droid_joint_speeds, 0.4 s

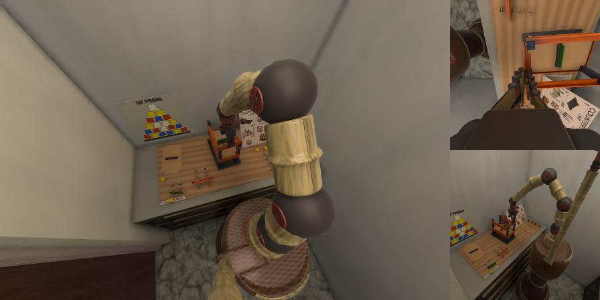R joints -4 7 31 102 -9 41 -82, 528 5 310, -1 -11 -99, 100 6 -2, 2. Torso joints 396. Base. Camera 45 173 1054, 51 -14 -85, -26 -96 0

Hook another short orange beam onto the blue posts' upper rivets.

[0.01, 0.02, 0.01, -0.01, 0.00, -0.03, 0.00, 1.00, 0.000, 0.000, 0.000, 0.000]
